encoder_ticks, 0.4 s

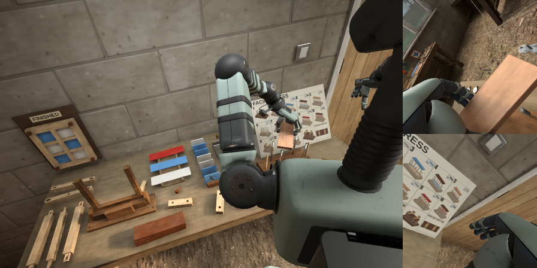R joints 146 28 39 97 47 -12 -25, 579 -208 326, 0 0 -100, 100 0 0, 81, tips 13 -10 103, 18 89 104, 3 90 105, -11 90 102. L joints 137 10 16 94 -26 -44 -75, 482 55 234, 0 0 -100, 16 99 0, 50, tips 14 -8 105, 20 -70 105, 5 -70 105, -9 -37 47. Torso joints 748. Base. Camera -240 196 779, 76 24 -61, 22 -97 -12
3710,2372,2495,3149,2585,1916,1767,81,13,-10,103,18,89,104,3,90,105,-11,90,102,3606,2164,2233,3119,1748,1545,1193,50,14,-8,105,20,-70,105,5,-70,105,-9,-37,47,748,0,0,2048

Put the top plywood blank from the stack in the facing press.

3714,2374,2496,3155,2587,1918,1769,81,13,-10,103,18,89,104,3,90,105,-11,90,102,3611,2165,2232,3126,1748,1548,1191,35,14,-26,103,19,-62,105,5,-63,104,-9,-37,47,748,40,-3,2039
